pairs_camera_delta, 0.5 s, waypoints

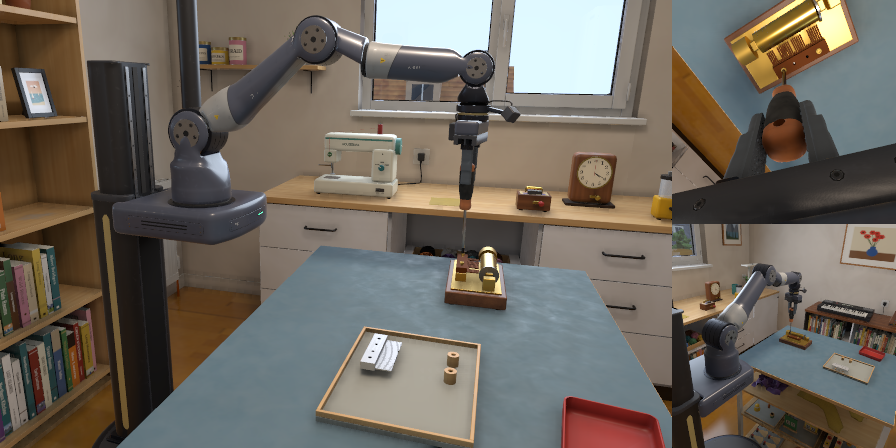R 283 -100 1106, -1 97 26, -45 23 -86, 31. Base. Camera 422, 2 -97 -26

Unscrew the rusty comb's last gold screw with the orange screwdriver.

position x=+1 y=-5 z=+0 rotation rx=-0.4 ry=+45.9 rz=+12.2 grip=-9 | base forward=+0 left=+0 turn_left=+0.0
